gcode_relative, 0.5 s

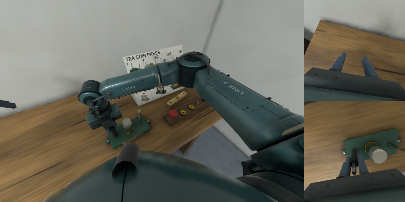R 361 117 90, 0 0 -100, 34 -94 0, 21. L 450 497 206, 55 19 -81, 34 -94 1, 50. Base. Head -11 46. Camera 108 -15 499, 68 -13 -72, -18 -98 0

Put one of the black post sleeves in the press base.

T1 G91 G1 X0.3 Y0.2 Z-3.3 A0.0 B0.2 C0.0 S33.5
